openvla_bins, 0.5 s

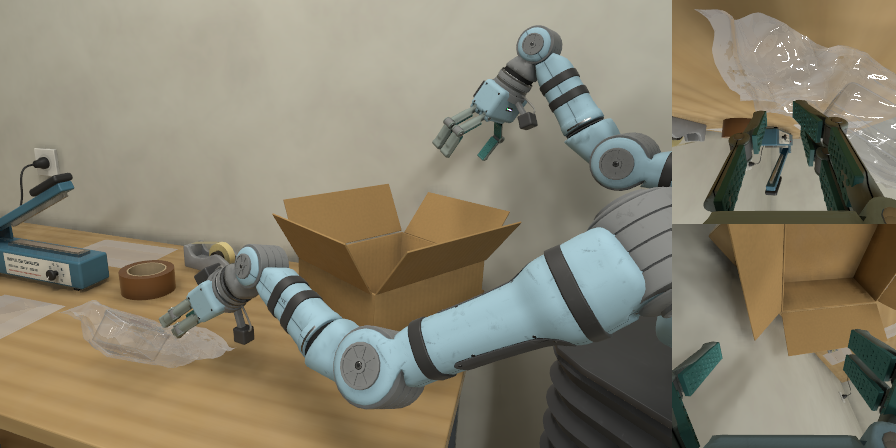R 245 -135 975, -45 73 51, -76 -2 -64, 120. L -259 164 852, -67 45 60, -56 22 -80, 37. Camera 449, 1 -96 -28

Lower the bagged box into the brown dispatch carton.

128 128 128 128 128 128 255 172 141 86 128 128 128 76
